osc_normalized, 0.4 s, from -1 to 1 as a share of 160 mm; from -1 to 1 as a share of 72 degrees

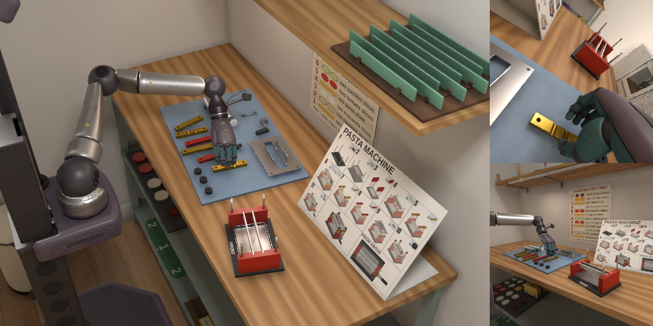R 543 12 55, 0 -1 -100, -20 -98 1, 31, tips 15 23 124, 21 70 125, 4 70 125, -13 70 122, -28 72 110. Base. Camera -47 -1334 1290, 33 68 -65, 90 -44 -1

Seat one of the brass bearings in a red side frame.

[-0.003, -0.003, -0.162, 0.000, 0.000, 0.000, 0.34, 0.000, 0.000, 0.000, 0.000, 0.000, 0.000, 0.000, 0.000, 0.000, 0.000, 0.000, 0.000, 0.000, 0.000, 0.000, 0.000, 0.000, 0.000]
